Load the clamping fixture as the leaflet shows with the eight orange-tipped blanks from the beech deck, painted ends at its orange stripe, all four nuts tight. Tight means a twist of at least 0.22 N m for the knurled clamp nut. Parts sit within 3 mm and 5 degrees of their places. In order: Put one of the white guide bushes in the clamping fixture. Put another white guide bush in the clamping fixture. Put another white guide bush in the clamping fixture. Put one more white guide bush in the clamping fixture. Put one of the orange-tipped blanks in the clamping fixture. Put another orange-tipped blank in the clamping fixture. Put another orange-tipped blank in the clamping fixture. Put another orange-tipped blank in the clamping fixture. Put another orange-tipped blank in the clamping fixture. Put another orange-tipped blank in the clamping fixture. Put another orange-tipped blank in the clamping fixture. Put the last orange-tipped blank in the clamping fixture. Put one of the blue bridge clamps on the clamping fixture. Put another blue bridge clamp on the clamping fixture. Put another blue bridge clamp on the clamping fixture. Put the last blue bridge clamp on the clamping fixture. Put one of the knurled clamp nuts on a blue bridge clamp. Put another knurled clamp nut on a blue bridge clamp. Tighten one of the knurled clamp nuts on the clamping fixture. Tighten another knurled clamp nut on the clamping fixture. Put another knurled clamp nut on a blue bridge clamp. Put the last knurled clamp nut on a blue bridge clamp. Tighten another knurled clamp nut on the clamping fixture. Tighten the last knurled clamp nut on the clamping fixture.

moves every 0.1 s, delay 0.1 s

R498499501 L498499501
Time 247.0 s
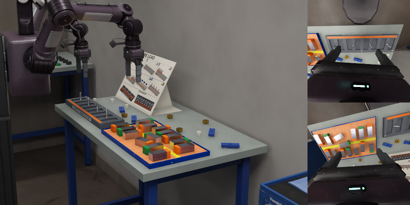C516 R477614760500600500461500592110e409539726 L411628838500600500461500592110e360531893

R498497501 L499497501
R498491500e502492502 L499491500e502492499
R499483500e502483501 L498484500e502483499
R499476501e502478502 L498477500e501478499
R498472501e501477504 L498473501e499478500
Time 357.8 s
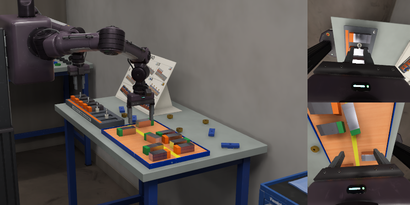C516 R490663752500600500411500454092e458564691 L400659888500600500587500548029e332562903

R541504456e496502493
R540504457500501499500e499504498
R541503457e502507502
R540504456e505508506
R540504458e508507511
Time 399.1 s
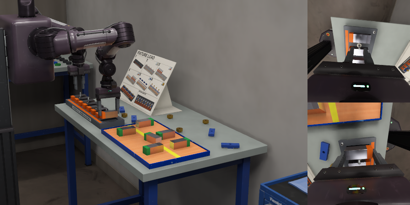C516 R446671805502599489413496452080e466567751 L399659888500600500588500548029e332562902

R500504498
R501501499
R502500500
R501500501501500498500
R499500501502500497500
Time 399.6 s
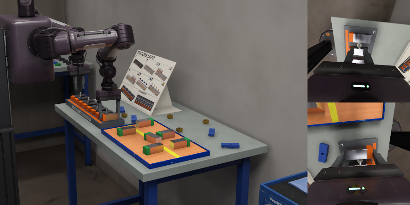C516 R446672805503599489413497451080e466568752 L400659888500600500588500548029e332562903

R499500502502500498500
R498499501502500499500
R498500500504500501500
R499501499506500503500e504499486
R499502498507500503500
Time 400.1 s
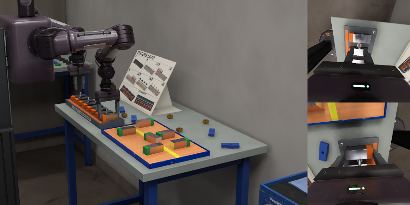C516 R446673806503600495413500451080e467568749 L400659888500600500588500548029e333562903

R499502498505501502500
R499501498502501502500
R500500499501500501500
R500499499
hold
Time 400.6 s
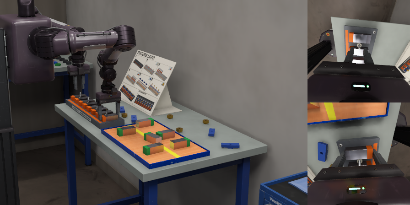C516 R446674806500600500412500452080e468568745 L400659888500600500587500548029e332562903

hold
hold
R500499498
hold
hold
hold
R499499498500500500512
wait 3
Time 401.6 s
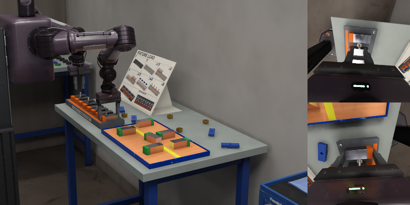C516 R446674806500600500412500452084e468568744 L400659888500600500587500548029e333562903

hold
hold
R500494499
R500484499
R500474498
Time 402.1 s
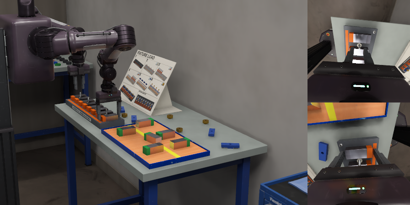C516 R446671806500600500412500452092e468567744 L400659888500600500588500548029e333562903

R499467498
R499470499
R499481499
R499491499
hold
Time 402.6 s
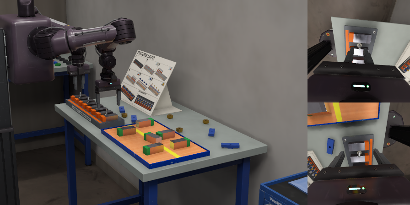C516 R446658805500600500412500452092e468560741 L399659888500600500587500548029e333562903

hold
hold
B501499501
B505493508
B513483522
R502500498500500500500 B523472537
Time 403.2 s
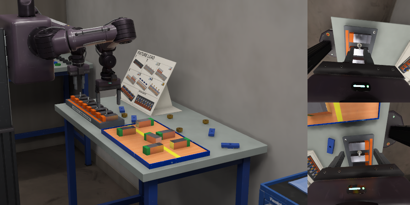C516 R447658806500600500413500450092e472561743 L399659888501600499587500550029e333562900

B530463548
B535457555
B536456557
B534459554
B529465546
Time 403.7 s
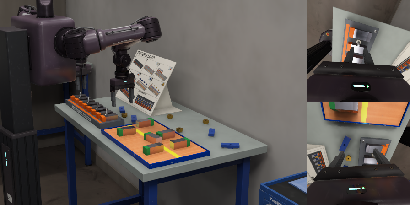C516 R464659813500600500423500436092e497561754 L403659886500600500577500564029e334562888

B521474534
B512485519
hold
hold
hold
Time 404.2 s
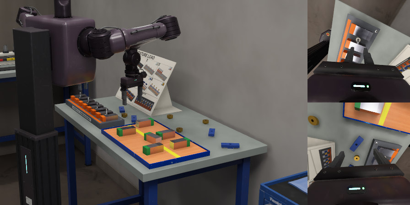C516 R473659820500600500431500428092e512560765 L404659885500600500569500572029e335562879

hold
hold
hold
hold
hold
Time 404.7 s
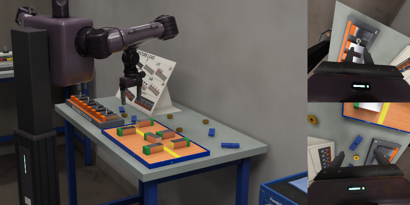C516 R473659820500600500430500428092e512560765 L404659886500600500569500572029e336562880

hold
hold
R511501493500502500460 L507498493500501500508
R524504487500504500460 L515498486500503500500
R538506480500508500460 L525500476501505501500
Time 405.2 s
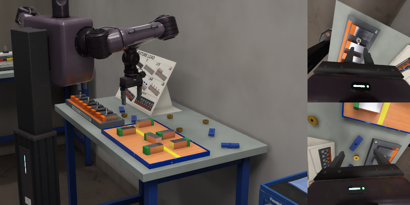C516 R475659819500600500429500430092e514561761 L405659884500600499570500571029e339561881

R547507474500512500500 L534503468501508500500
R553508471500515500460e511503458 L541505463500511500500e552493510
R554509471501517500468e508503459 L542507461500513500500e559494506
R554508471500519500500e506505461 L543507460500515500500e561498502
R554508471500520500500e503506465 L543508459500515500500e561502498
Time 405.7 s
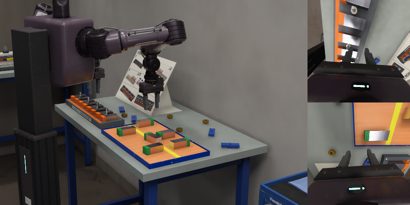C516 R503664805500600500413500451052e520563738 L426662866499600500583500556037e367558885

R554508471500521500500e501506470 L543508460500516499500e560503492
R555508471500521499500e500506475 L543508460499517499500e558506487
R554508471500520499500e499506480 L543507460499516500500e556507483
R554508472500520499500e499507486 L543508460500516499500e556508477
R553508472500519500500e500507492 L542508461500515499500e551507473
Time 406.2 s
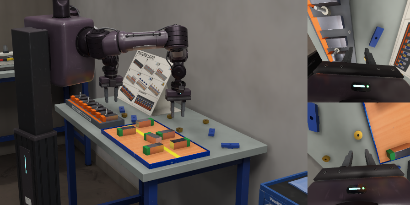C516 R534669789500600500401500488037e520566723 L451667844499600500596501528037e399561876

R553508472500517500500e500506499 L542508461500513499500
R550507473500514499500 L539509464500511499500
R546506477500512499500 L535510468500509500500
R534505482500508499500 L525509476500506500500
R522502488500504499500 L514508485500503499500
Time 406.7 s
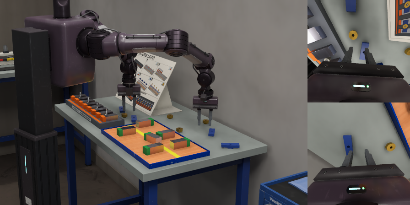C516 R562674775499600501401499516037e520570723 L473672824499600500600501507037e421566860

R509500494 L505505495
hold
R498498500
hold
L499499499
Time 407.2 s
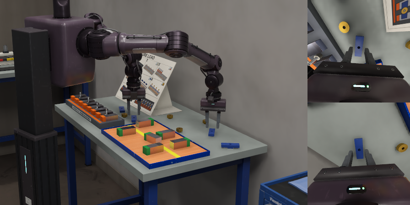C516 R566674773500600500402500518037e520570723 L475674822500600500600500505037e422568859

hold
R498499500
R497499501
hold
hold
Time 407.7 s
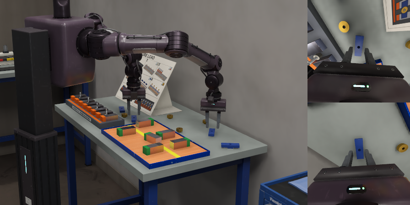C516 R566674773500600500402500518037e520570723 L475674822500600500600500505037e422568859

hold
R498503500 L499504501
R497508500 L499509502
R497511500 L498512501
R498512499 L498513500
